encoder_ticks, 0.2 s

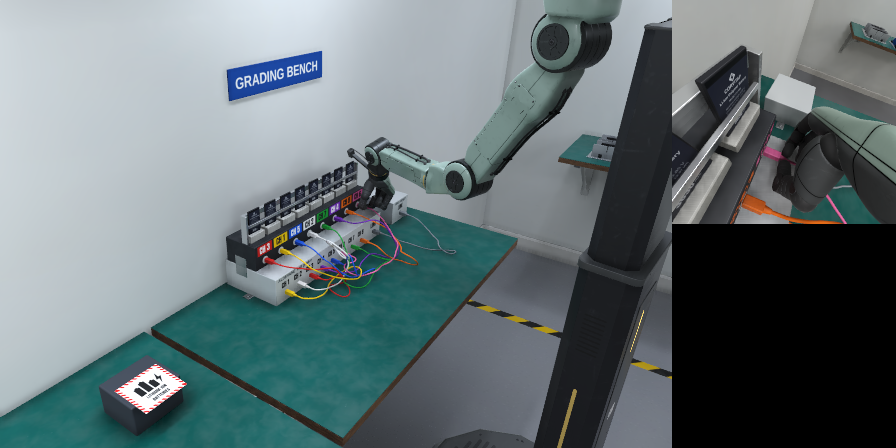R joints 12 24 68 -18 -74 86, 694 -173 97, 27 27 -92, 3 -96 -28, 0, tips 22 43 128, 25 70 130, 8 52 85, -13 50 75. Torso joints 805. Base. Camera -299 1133 860, 58 -68 -45, -75 -66 2
2189,2324,2817,1840,1206,3023,0,22,43,128,25,70,130,8,52,85,-13,50,75,805,0,0,2048

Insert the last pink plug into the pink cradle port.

2190,2324,2818,1840,1205,3020,9,22,36,129,23,76,131,8,52,89,-13,48,79,805,0,0,2048
